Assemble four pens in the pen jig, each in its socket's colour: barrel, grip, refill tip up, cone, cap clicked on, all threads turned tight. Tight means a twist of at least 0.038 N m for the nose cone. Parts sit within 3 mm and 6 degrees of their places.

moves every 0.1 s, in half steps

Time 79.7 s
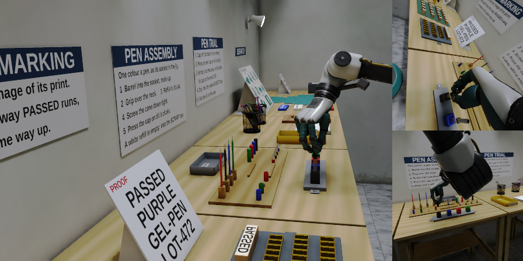C511 R574567523501600496416498446005t515535624i524554626m506557625r490543556l478542551e663523503

Rt500492500i501512500m500509500r500499502l500499501
Rt500492500i501514500m500510500r500496504l501497503
Rt500496500i499508500m500505500r500499505l501498505
Rm500501500r500499503
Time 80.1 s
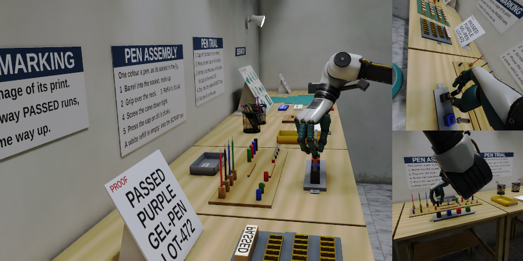C511 R575567523501600496416498446023t515528624i525566625m506566625r490541559l478539553e663523503

R499484497i499499500r499501505l500500502
R499464497l500500502
R485450490
R457450474r500500502l500500502
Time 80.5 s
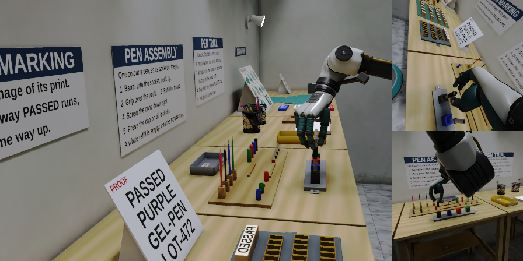C511 R574563523501600496416498446023t515528624i524566625m506566625r490541564l478539557e662522505

R429466458
R410488447502500501500l501500502
R403508443501500503500r500499501
R402522442502498504500
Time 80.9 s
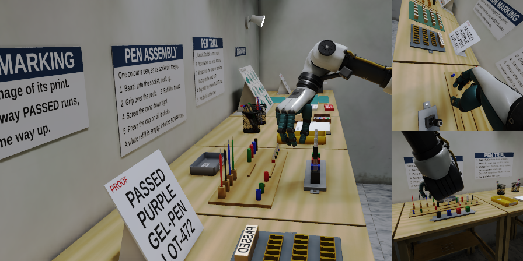C511 R557559513500600496416497446023t515528624i524566625m506566625r490541565l479539559e644527493

R408534446
R415546448502500504500
R421554452501500506500
R429558455
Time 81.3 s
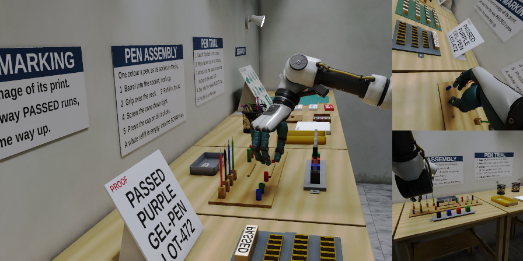C511 R539568502498600496417496445023t515528624i524566625m506566625r490540566l479539559e626526480

R447550467502500504500
R473536482
R493520496
R501508498
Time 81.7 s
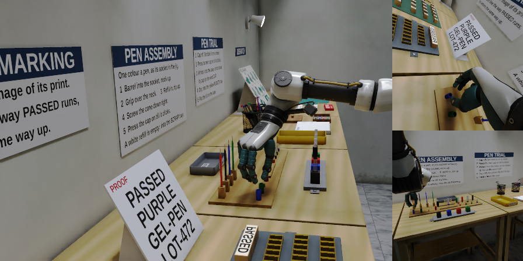C511 R531577498497600497417495445023t515528624i524566625m506566625r490540566l479539559e620524476

hold
hold
hold
hold
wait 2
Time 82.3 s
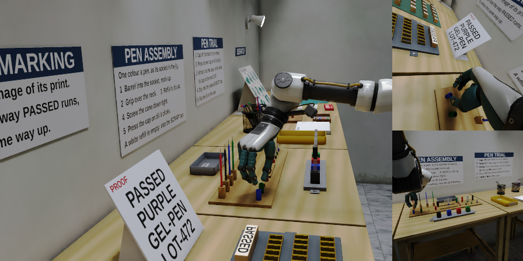C511 R531577497496600497417495445023t515528624i524566625m506566625r490540566l479539559e620524475

R503514499502500501500
R503530499502502501500
R501540498
R501534498
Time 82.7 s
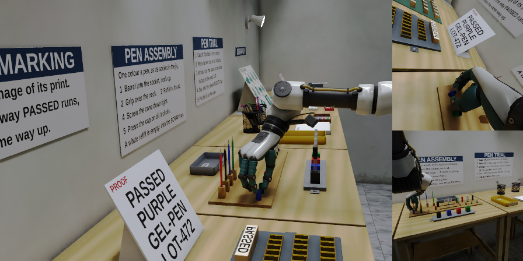C511 R531583498496600497416495446023t515528624i524566625m506566625r490540566l479539559e620524475

R501520498
hold
hold
hold
Rt500504500i500495500m500496500
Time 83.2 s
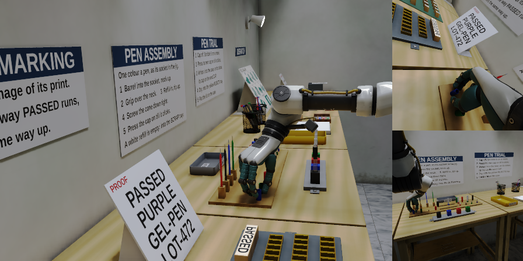C511 R532586498496600497416495446022t515528624i524566625m506566625r490540566l479539559e619523476

hold
Rt500504500i500495500m500496500
Rt500503500i500495500m500496500
Rt500503500i500495500m500496500
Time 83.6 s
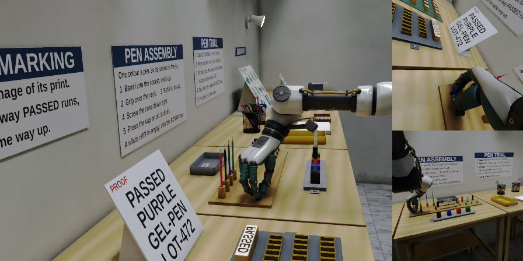C511 R531586498496600497416495446012t515533624i524559626m506560625r490540566l479539559e619523476

Rt500503500i500494500m500496500
Rt500504500i500494500m500496500
Rt500499500i500499499m500496500
Ri499500499m500496500
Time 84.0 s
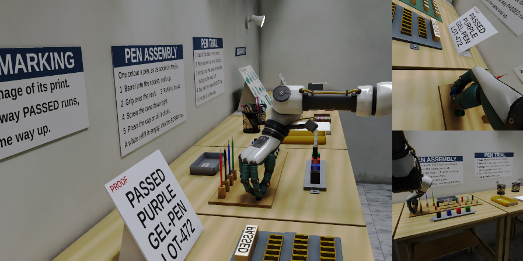C511 R531586498496600497416495446007t515534625i524555626m506556625r490540566l479539559e619523476

Rt500502500i499497499m501500500
Rt501508498i499495499m500500499r500500499
Rt501511497i499493498m500499498r500500497l500500497
R502490497i499494498m500497498l501500497
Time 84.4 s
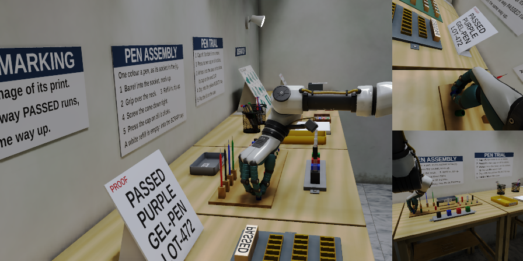C511 R532586498496600497416495446005t515536624i524554626m506556625r490540564l479539558e619523476

R502480497t501508498r500500497
R501470498r500500497l501501497
R501466498
R501472498r500500497l500500498
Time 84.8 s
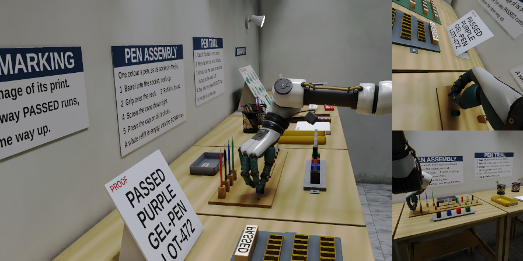C511 R531581498495600497416495446005t514536624i524554626m507556625r490540561l479540555e620524475

Rr500501497l500500498
hold
hold
R511482505t502508498r500501498l500501499
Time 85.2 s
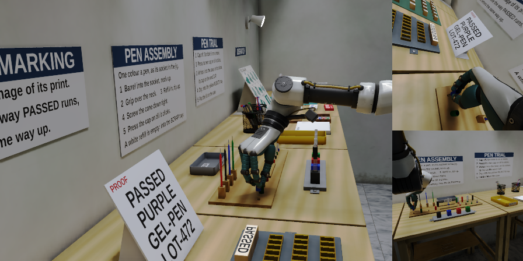C511 R532579498496600497416495446005t514536624i524554626m507556625r490541558l479540553e620524475

R525466517
R542448530
R553436540
R558428546m499496499r500501499l500501499
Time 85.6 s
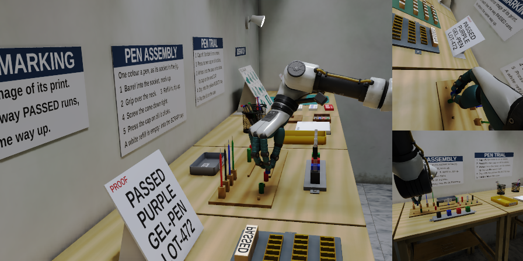C511 R539571504495600498416495446004t515536624i524554626m507556625r490542557l478541552e628527480

R560426547498498499500t501509497
R562424548t501511496i498494498m499495498
R563428549499500497500
R567436551i498493498
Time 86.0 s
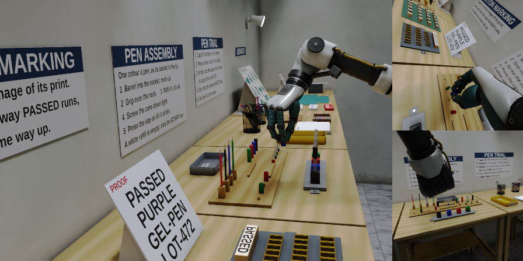C511 R553554516496600498416495445003t515537624i524554626m506556625r490543556l478542551e639525493

R572448555499500497500
R576464560
R581478563498500496500
R581490563t501507498i499495498m500497499
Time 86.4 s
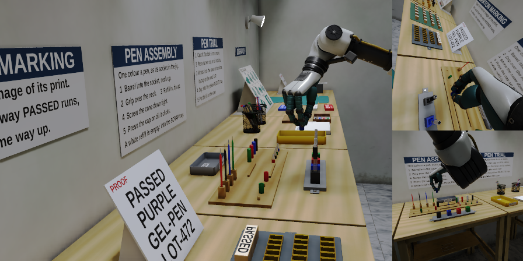C511 R568548529498600497416497445003t515536624i524554626m506556625r490543556l478542551e655518509

R576498560499500497500
R557506545
R537510527499500497500
R517508511
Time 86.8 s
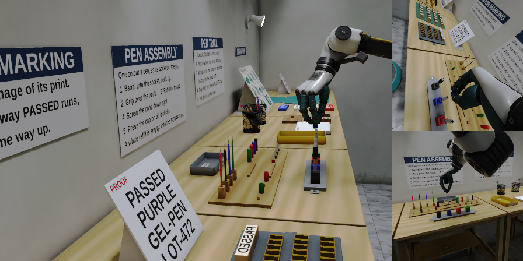C511 R579550538500600496416498445004t515536624i524554626m506556625r490543556l478542551e667510517

hold
hold
hold
hold
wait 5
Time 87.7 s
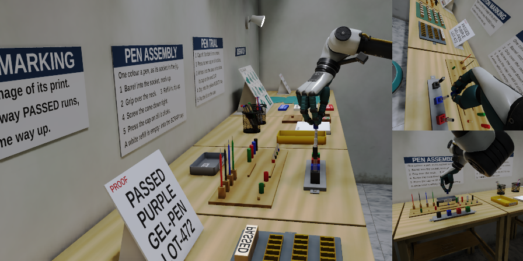C511 R579550538500600496416498445004t515536624i524554626m506556625r490543556l478542551e667510518

R501510498499500504500
R501524498498500506500
R503532499498500506500
R501532498
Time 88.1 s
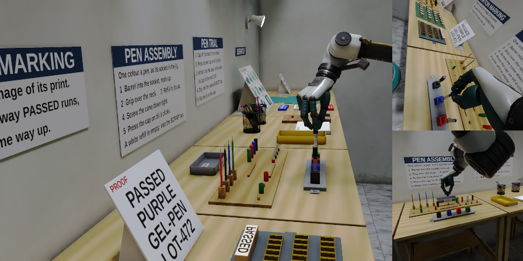C511 R579555539497600495416495445004t515536624i524554626m506556625r490543556l478542551e668511517

R499524497499500502500
R499516497
R499506497
R501502498
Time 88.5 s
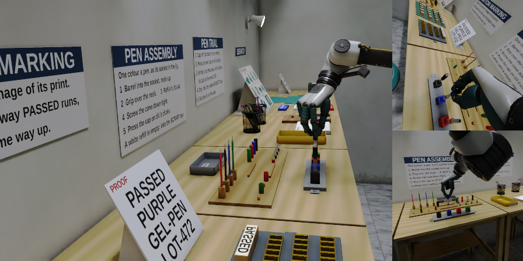C511 R579559539496600495417494445004t515536624i524553626m506556625r490543556l478542551e667512515

Rt501508498m500496498
Rt501509497m500495497
Rt501511496i498495498
R499504497t501513496i498494498m500494498
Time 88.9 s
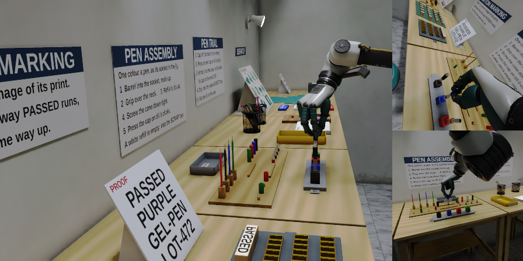C511 R579559539496600495417494445003t515536624i524553626m506555624r490543556l478542551e667512515

R499516497i498493498m500494498
R499526497t501511497m500495498
R499532497t501513496i498493497m500494497
R499534497
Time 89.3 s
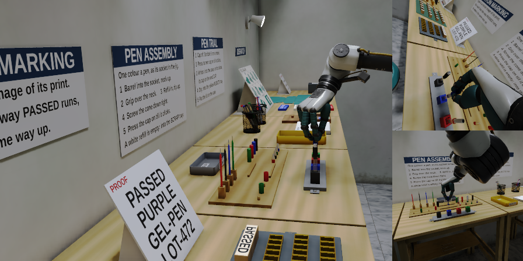C511 R579562539496600495417494445003t515536624i524553626m506555625r490543556l478542551e666514514

R499534497
R499528497
hold
R501504498
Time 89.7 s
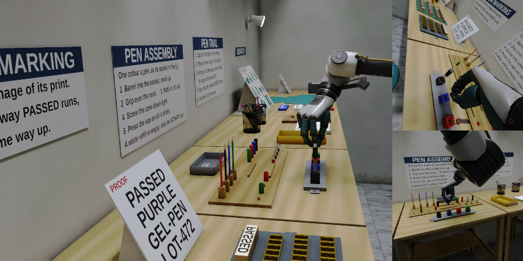C511 R579567538496600495417494445003t515536624i524553625m506555624r490543556l478542551e665516512

R501500498
R501500498
R499500497
hold
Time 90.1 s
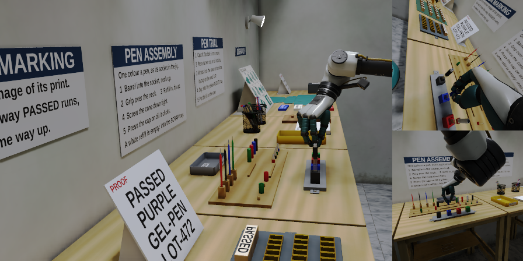C511 R579567539496600495416494445003t515536624i524553625m506555624r490543556l478542551e665516512

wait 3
Rt500507498i499497499m500497499
Rt500499500i500499500m500499500
Rt500498500i500502500m500502500
Rt500496500i500504500m500504500
Rt500492500i501512500m500510500r500499502l500499501
Ri501514500m500511500r500499504l500500503
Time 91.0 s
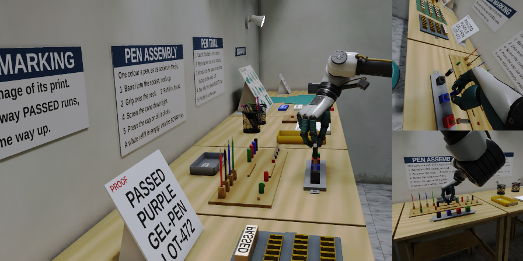C511 R579567539496600495416494445013t514532624i524558626m506560625r490542557l478542551e665516512

Rt501496500i499508500m500506501l500499503
Rt501500500i499502500m500501501r500499507l501498506
R501484498r500499505
R501462498t500501500r500499505l500500503
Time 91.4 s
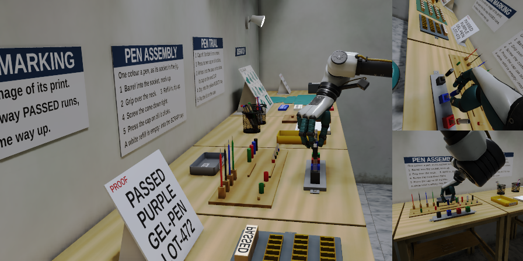C511 R579567538496600495416494445023t515528624i524566626m506566625r490541564l479539557e665515512

R482448495500502500500l500500502
R449450490500508500500
R417472488502514501500
R396500486502518501500
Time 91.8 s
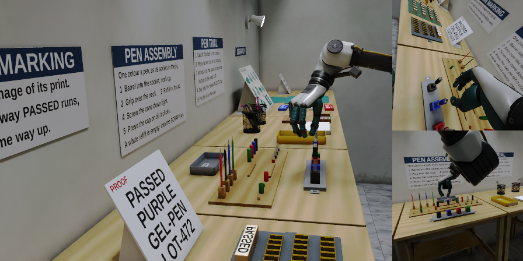C511 R570558537495600495414494450022t515528624i524566626m506565625r490540566l478539559e658516511

R393528484503524499500
R397550485503530499500
R413562486503532499500
R428564488504530501500
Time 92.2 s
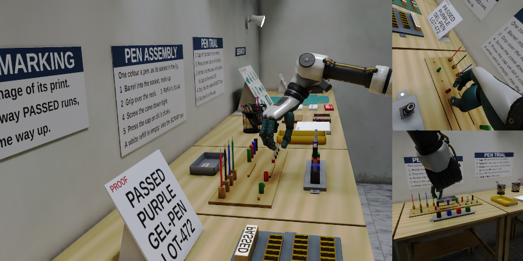C511 R549567534495600497406494467022t515528624i524566626m506565625r490540566l478539559e637521499

R451554491504522501500
R476540493
R494524498502504501500
hold
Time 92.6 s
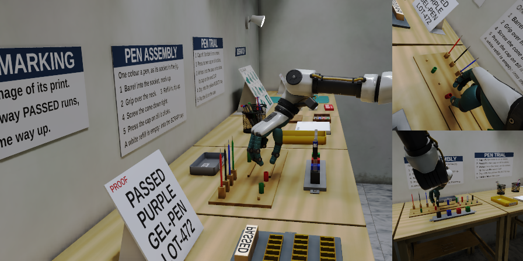C511 R542577533495600498403495477022t515528624i524566626m506565625r490540566l478539559e630521494

hold
hold
hold
hold
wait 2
